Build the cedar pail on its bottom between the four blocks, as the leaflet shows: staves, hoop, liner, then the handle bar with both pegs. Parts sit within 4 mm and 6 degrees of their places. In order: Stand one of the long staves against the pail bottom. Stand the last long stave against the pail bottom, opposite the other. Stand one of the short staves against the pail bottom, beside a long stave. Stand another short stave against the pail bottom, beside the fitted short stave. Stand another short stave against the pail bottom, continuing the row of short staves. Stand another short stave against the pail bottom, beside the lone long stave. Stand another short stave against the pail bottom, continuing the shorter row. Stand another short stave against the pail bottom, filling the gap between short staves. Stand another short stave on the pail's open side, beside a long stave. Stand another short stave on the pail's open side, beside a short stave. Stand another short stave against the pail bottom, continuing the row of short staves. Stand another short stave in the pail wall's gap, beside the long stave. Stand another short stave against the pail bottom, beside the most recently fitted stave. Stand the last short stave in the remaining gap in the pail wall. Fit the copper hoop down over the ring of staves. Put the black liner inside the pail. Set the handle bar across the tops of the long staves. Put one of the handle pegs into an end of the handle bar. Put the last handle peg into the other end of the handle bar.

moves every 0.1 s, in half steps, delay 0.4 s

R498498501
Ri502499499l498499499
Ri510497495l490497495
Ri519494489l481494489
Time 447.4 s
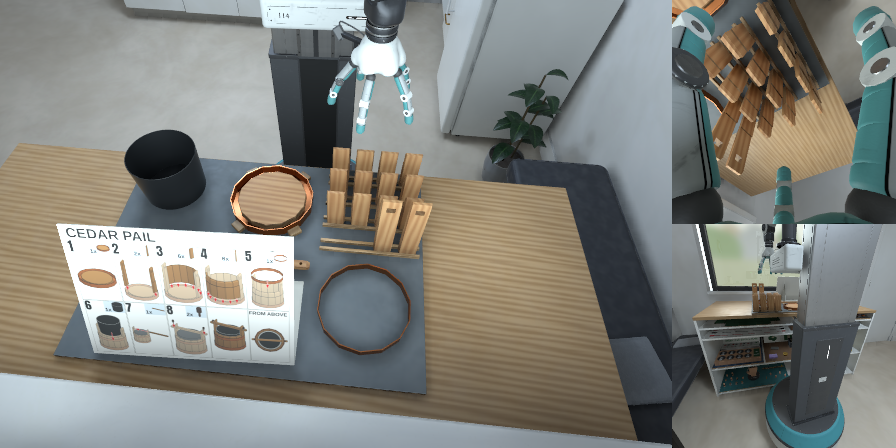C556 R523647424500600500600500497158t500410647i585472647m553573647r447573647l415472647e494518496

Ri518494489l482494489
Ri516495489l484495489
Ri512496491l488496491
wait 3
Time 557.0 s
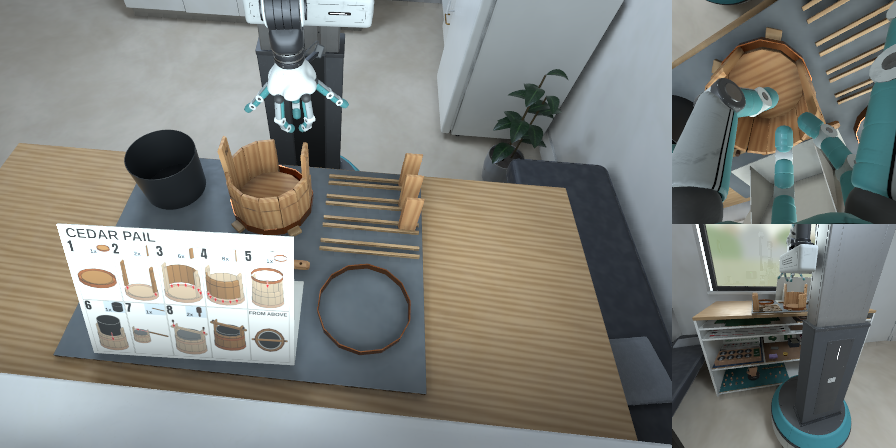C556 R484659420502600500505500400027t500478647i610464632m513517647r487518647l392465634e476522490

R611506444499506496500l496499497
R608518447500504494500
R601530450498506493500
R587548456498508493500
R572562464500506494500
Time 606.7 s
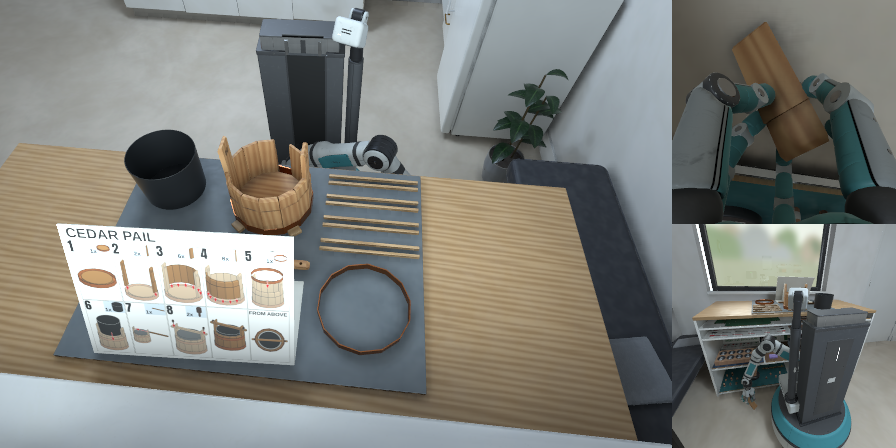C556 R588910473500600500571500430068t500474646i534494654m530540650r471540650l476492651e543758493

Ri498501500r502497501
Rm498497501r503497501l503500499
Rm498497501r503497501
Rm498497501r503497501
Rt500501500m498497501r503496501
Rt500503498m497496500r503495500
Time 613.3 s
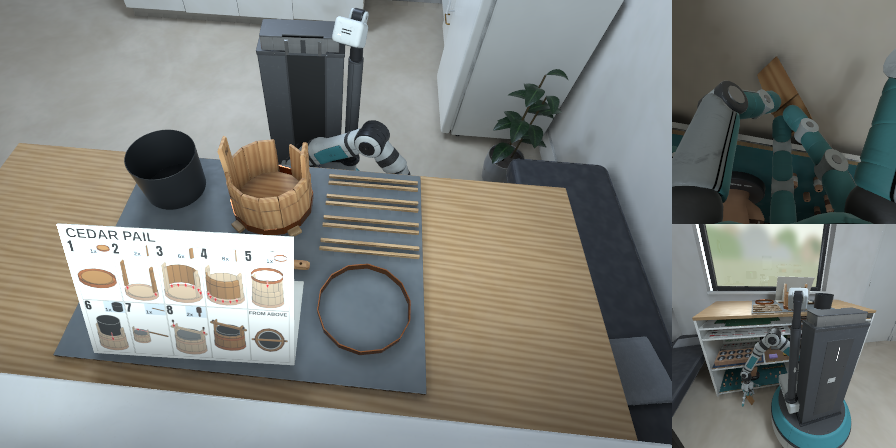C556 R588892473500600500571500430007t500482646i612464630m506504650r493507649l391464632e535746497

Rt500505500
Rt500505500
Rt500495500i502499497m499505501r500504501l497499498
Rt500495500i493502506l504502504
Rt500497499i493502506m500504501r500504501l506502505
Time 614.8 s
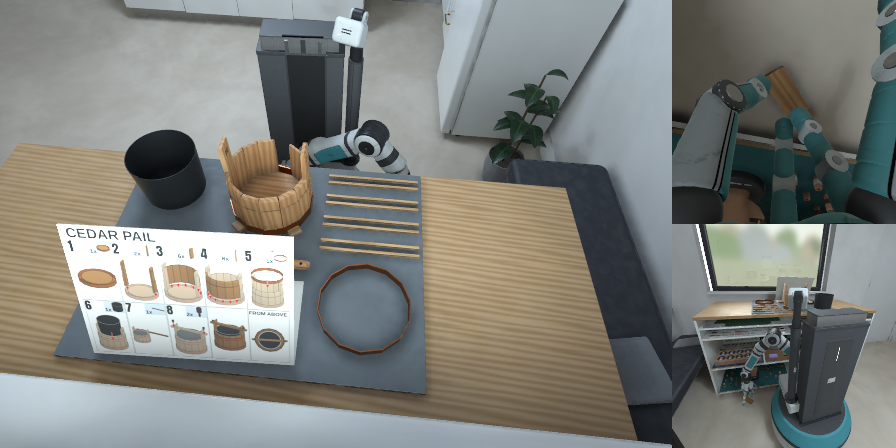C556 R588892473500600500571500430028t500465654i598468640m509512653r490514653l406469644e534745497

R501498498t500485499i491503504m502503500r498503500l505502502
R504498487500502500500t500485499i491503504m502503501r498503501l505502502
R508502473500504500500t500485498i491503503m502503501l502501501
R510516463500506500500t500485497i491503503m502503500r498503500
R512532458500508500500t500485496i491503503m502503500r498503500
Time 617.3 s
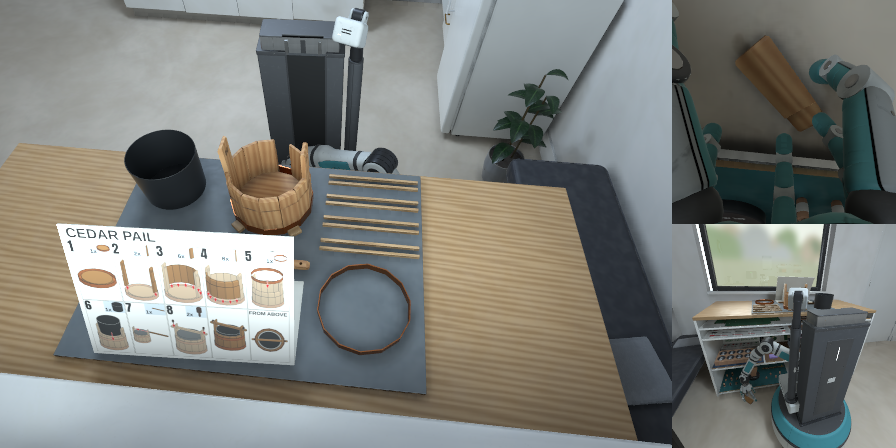C556 R593913457500600500564500423113t500384632i545485652m522531654r476533654l428477653e543766485

Ri497501499m502503499r498503499l501500500
Ri498501499m502503499r498503499l503501500
Ri498501499m502503499r498503499
Ri498501499m502503499r498503499l496499499
Ri498501499m502503499r498503499l503501500
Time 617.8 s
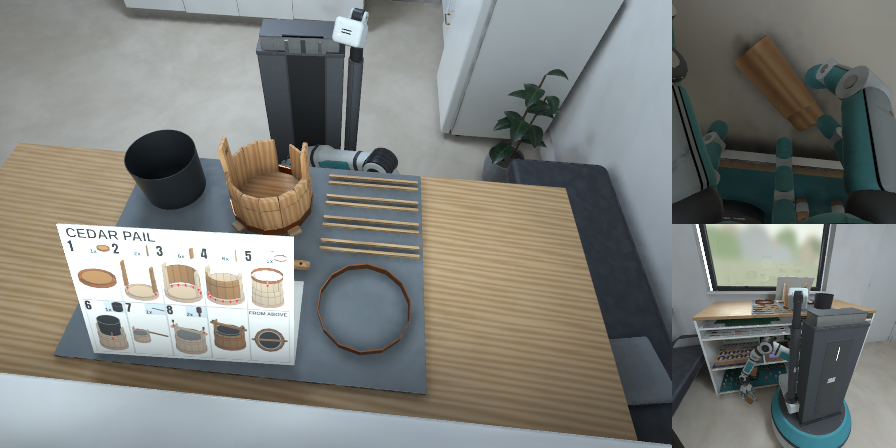C556 R593913457500600500564500423120t500383631i541487650m525535653r474537653l433479654e543766485

Ri498501499m502503499r498503499l504501500
Ri498501499m502503499r498503499
Ri498500499m502503499r498503499l505501500
Ri498500498m502503499r498503499l505501500
Rm502503499r498503499l505502500
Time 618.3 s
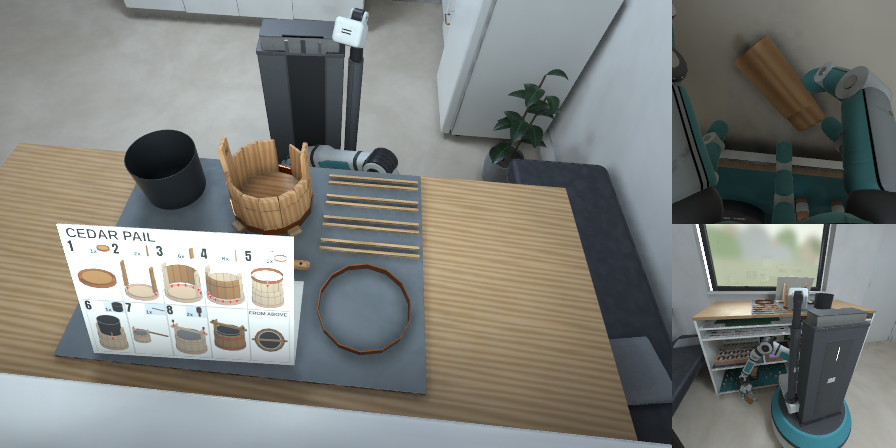C556 R593913457500600500564500423127t500383631i538488649m528539651r471540652l435479654e543766485

Rm502503499r498503499l504502500
Rm502503499r498503499l504502500
Rm502503498r498503498
Rm502503498r498503498l503501500
Rm502503498r498503498
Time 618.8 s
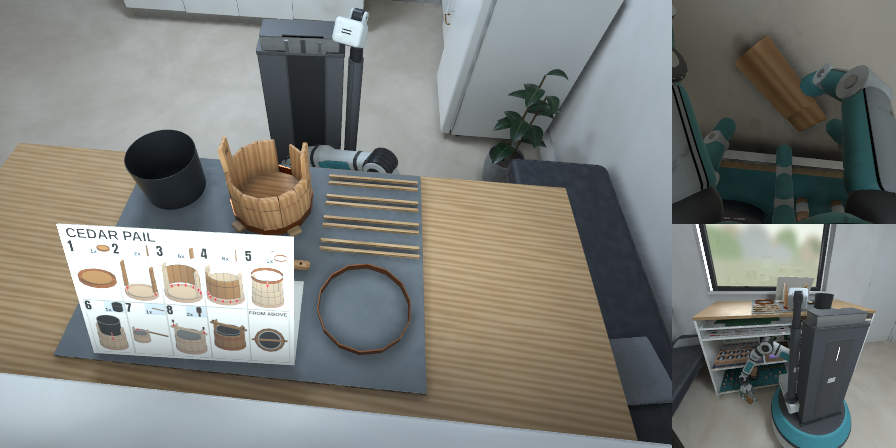C556 R593913457500600500564500423134t500383631i535488646m531543650r468544650l443481654e543766485

Rl502500499
Rr500500499l496499499
Rm501501500r500499499l502500499
Rl503501499
Rl505502500
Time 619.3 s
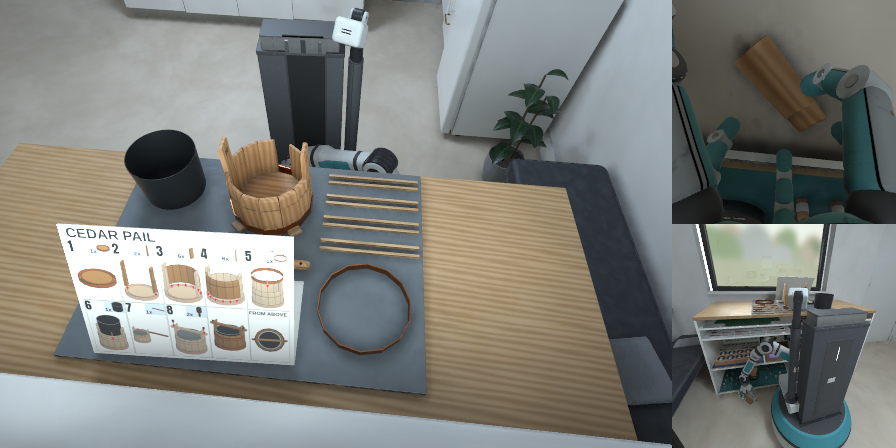C556 R593913457500600500564500423140t500383631i535488646m534547647r465548648l447483654e543766485

Rl505502499
Rl504501499
hold
Rl503501499
Rl503501499
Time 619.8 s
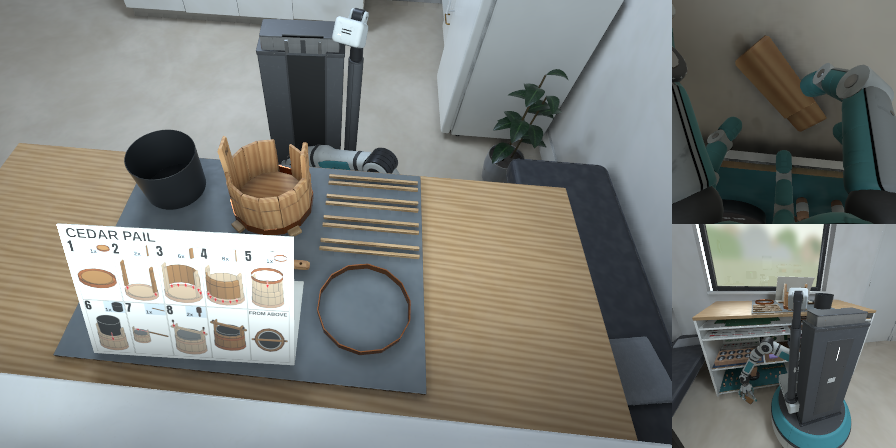C556 R593913457500600500564500423141t500383631i535488646m535548647r465548647l450484653e543766485

Rl503501499
Rl503501499
Rl503501499
Rl503501499
Rl503501499
hold
Rl502501499
Rl502501499
Rl502501499
Rl502501499
Rl502501499
Rl502500499
Rl502500499
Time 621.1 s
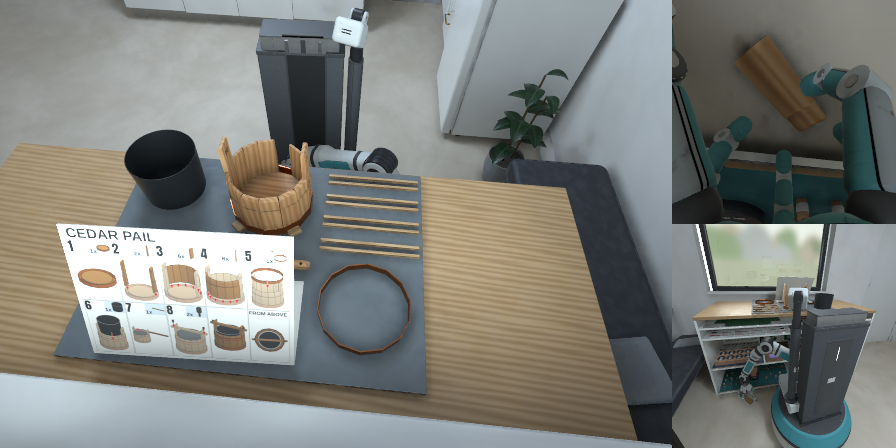C556 R593913457500600500564500423141t500383631i535488646m535548647r465548647l462488649e543766485

Rl502500498
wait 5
Rt500499500
hold
hold
Rt500501501
hold
hold
hold
Rt500501500
hold
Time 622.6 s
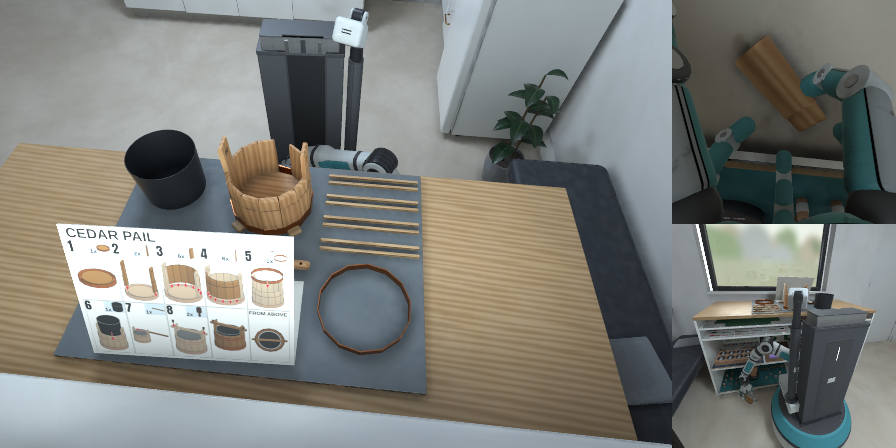C556 R593913457500600500564500423141t500383630i535488646m535548647r465548647l465488646e543766485

hold
Rt500499499
Rt500499500
hold
hold
Rt500501501
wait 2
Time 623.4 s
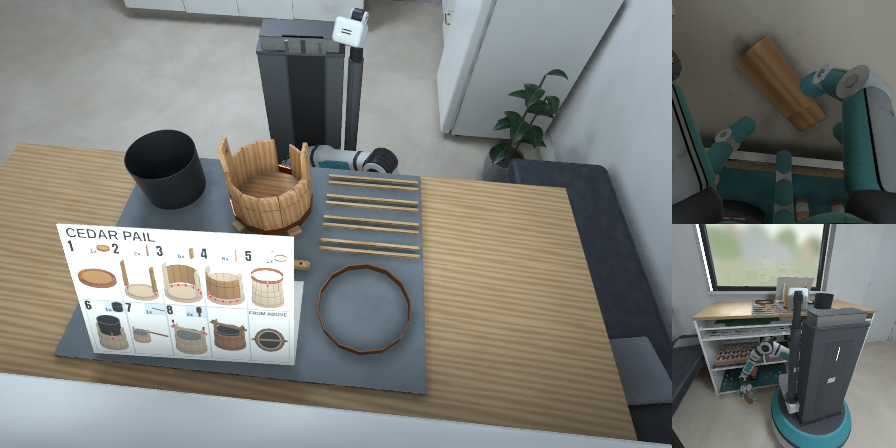C556 R593913457500600500564500423141t500383631i535488646m535548647r465548647l465488646e543766485

R500508500
R500520500
R500534500499502502500
R500540500
R499536502500500500500
R499526502
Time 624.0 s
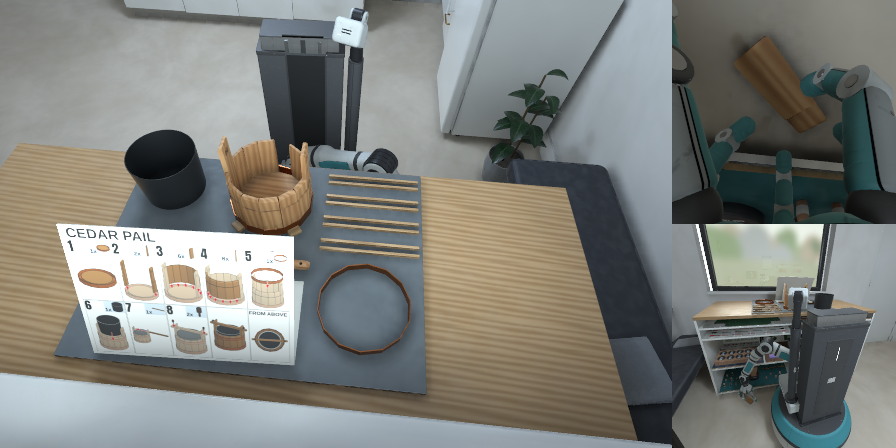C556 R593915457500600500564500423140t500384632i535488646m535548647r465548647l465488646e543767485

R503518503
R507514506
R513506512
R520500518
R524498519t500499499
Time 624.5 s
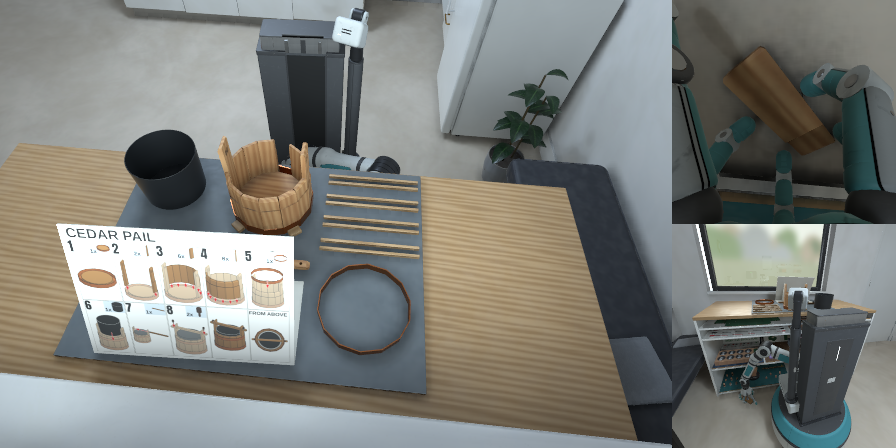C556 R593925458499600500564500423140t500384632i535488646m535548647r465548647l465488646e546774484

R524498519
R526498520
R526498520
R524498519
R524498519
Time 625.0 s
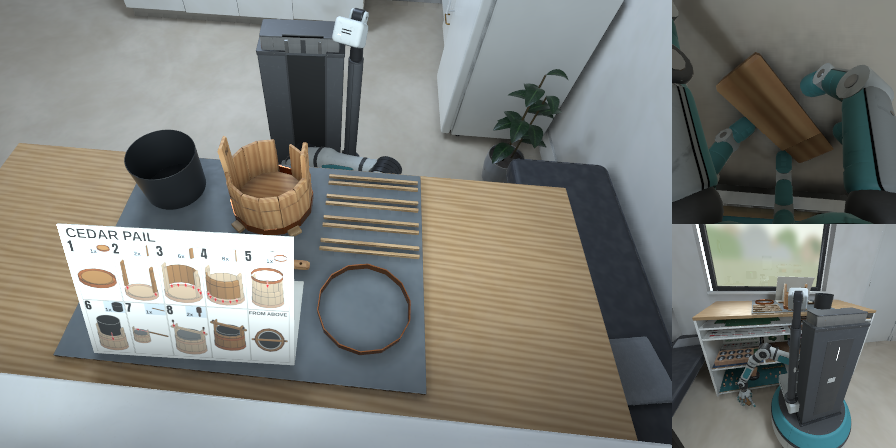C556 R598926462499600500564500423140t500384631i535488646m535548647r465548647l465488646e549777486

R524498519
R523498521
R524498519
R520498516
R508498508
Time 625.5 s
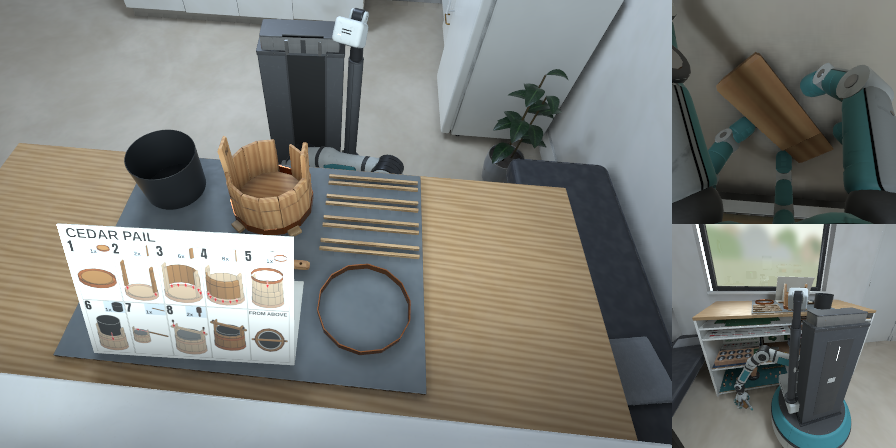C556 R604926466499600500564500423141t500383631i535488646m535548647r465548647l465488646e551779490

R496498499
hold
R499498498
hold
hold
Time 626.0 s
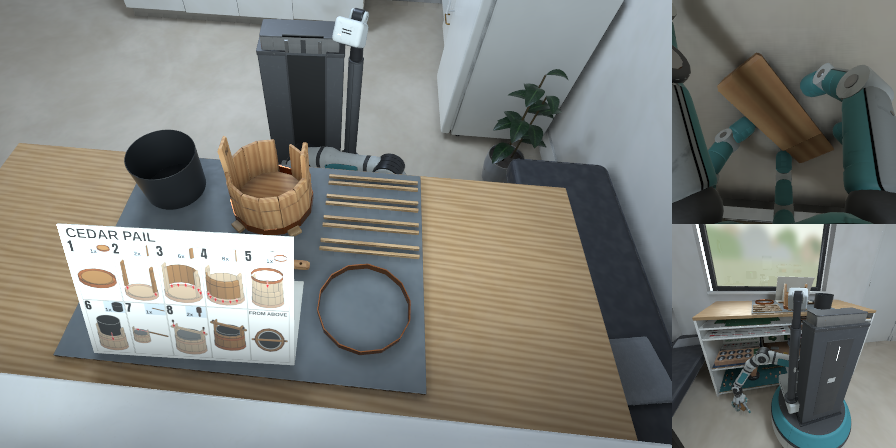C556 R609926471499600500564500423141t500383631i535488646m535548647r465548647l465488646e553781493

R507496491
R514496481
R517498476
R519498476500502500500
R519496476
R514496479
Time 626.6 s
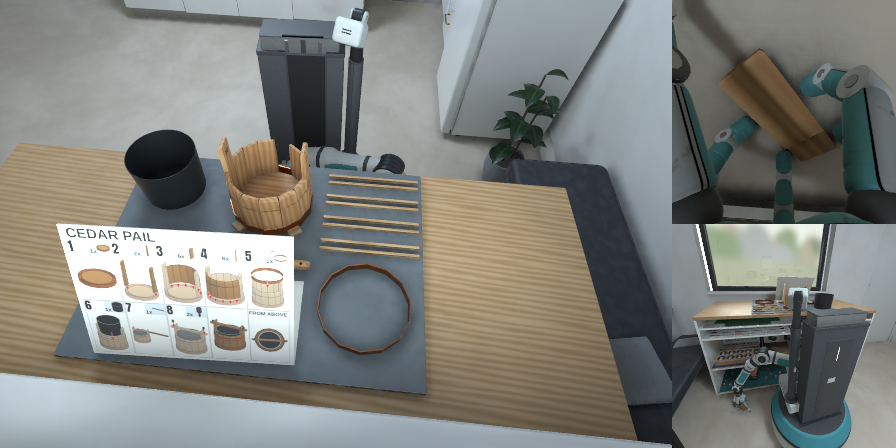C556 R609926470499600500564500423141t500383631i535488646m535548647r465548647l465488646e553781492

R510498488
R503498497
hold
hold
Ri496501501l504501501
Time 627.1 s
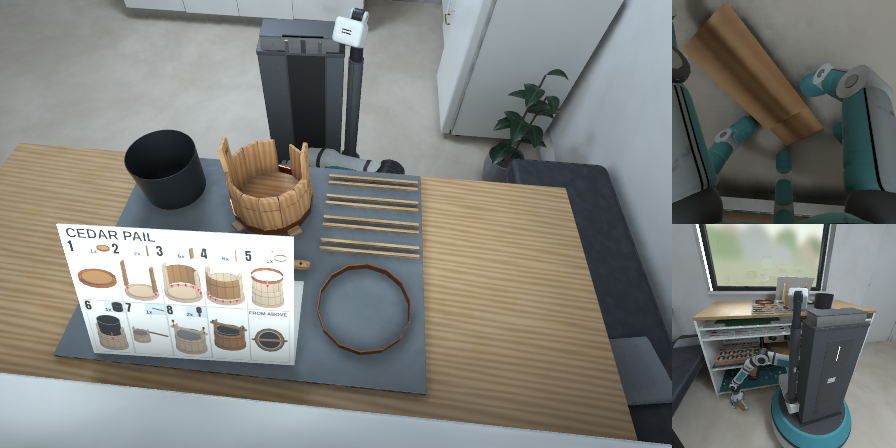C556 R614926463499600500563501423141t500383631i535488646m535548647r465548647l465488646e553786490

hold
hold
Ri496502501l504502501
hold
Ri496502501l504502501
Rl504501501
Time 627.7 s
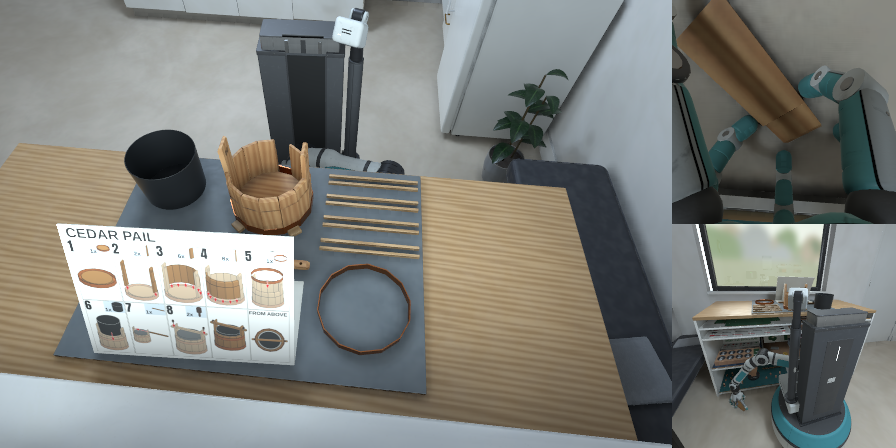C556 R614926463499600500563500423141t500383631i532489647m535548647r465548647l468489647e553786490

Ri496501501
Rl504501500
Rl504500500
Ri496500500
Rl504500500
R500496500i496499500l504500500
R499488502
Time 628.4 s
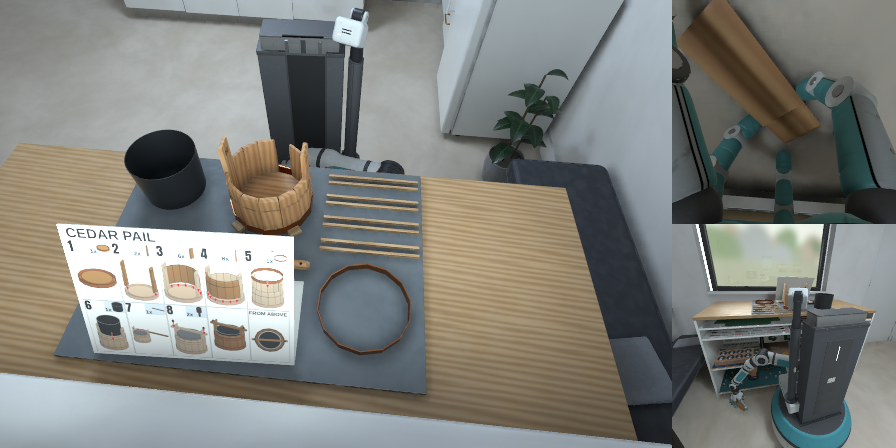C556 R614926463499600500563500423141t500383631i529491650m535548647r465548647l471491650e553786490

R499478502
R499470502
R495468505
R494468507
R493470509
R491470510
R490470512
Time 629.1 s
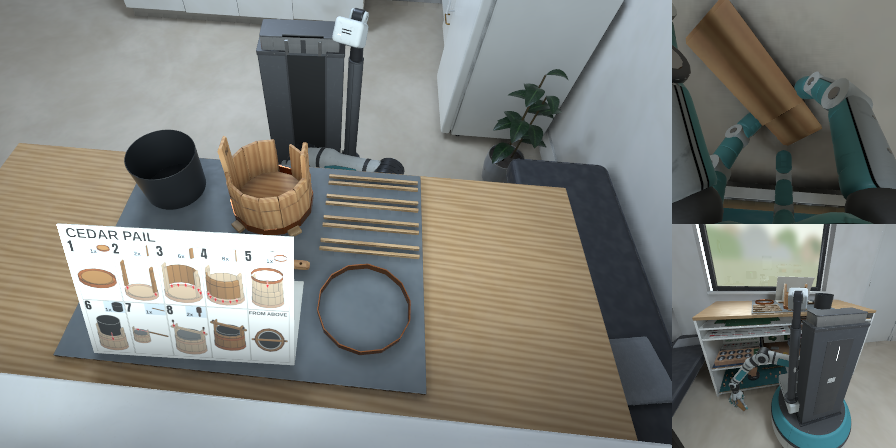C556 R614922463499600500563500423141t500383631i529490651m535548647r465548647l471491651e552783490

R490472512
R491476510
R496486505
R499494502
hold
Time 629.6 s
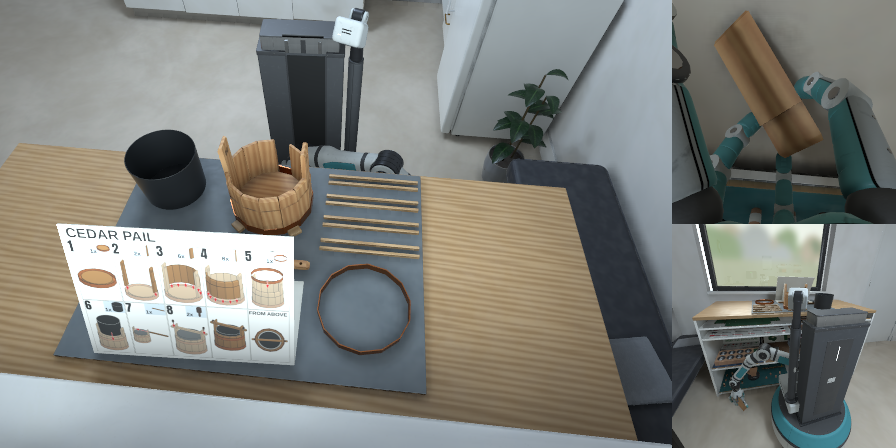C556 R612915465500600500563500423141t500383631i528490651m535548647r465548647l471491651e550774492

hold
Rt500516512
Rt500514511
Rt500514510
Rt500514508
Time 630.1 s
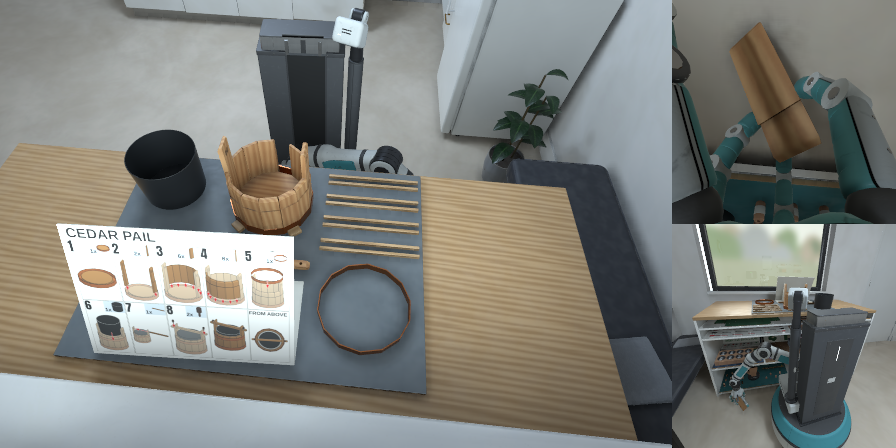C556 R611911467499600500563500423141t500383631i528490651m535548647r465548647l472491651e549771493

Rt500514507
Rt500514507
Rt500516506
Rt500516505
Rt500515505
